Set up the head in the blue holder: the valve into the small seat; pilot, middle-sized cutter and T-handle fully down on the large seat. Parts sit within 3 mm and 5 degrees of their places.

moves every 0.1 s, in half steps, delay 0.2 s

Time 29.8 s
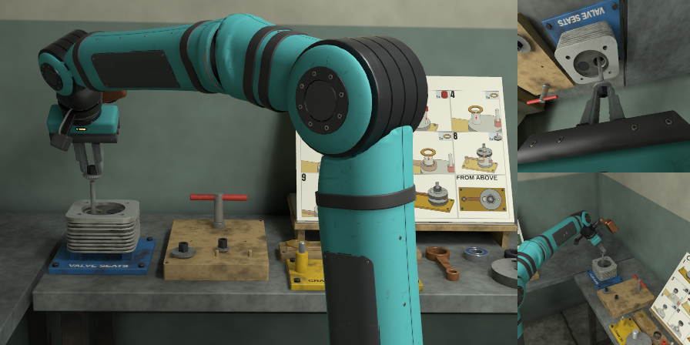C515 R433587573499586552400500497016

R502510499
R502512499
R502512499
R502512499
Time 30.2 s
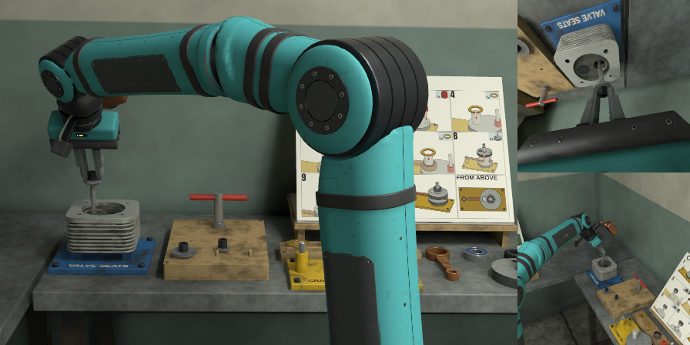C515 R433589573498586552400500497016

R502512499
R502512499
R502512499
R504510498
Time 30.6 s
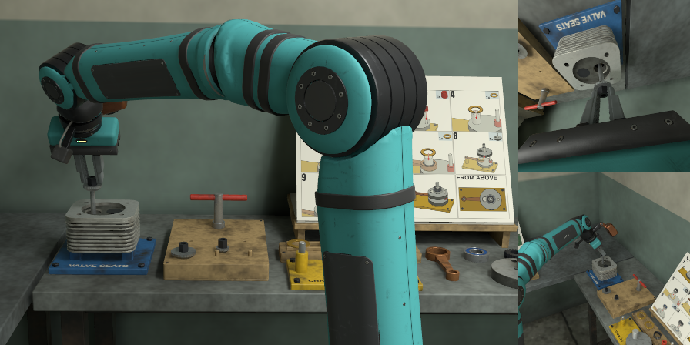C515 R433592573499586552400500497016

R504510498
R504510498
R502512499
R502512499
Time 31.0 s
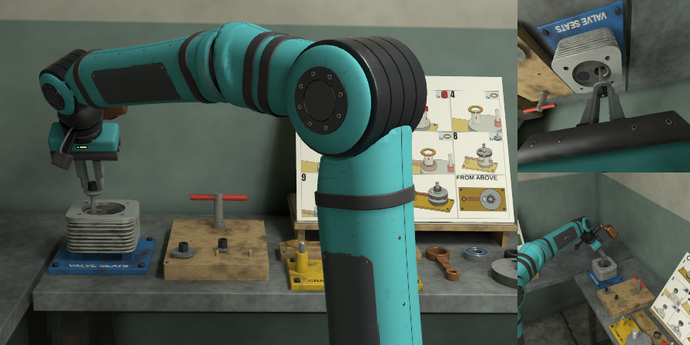C515 R433594573498586552400500497016

R502512499
R501512497
R501512497
R502512499
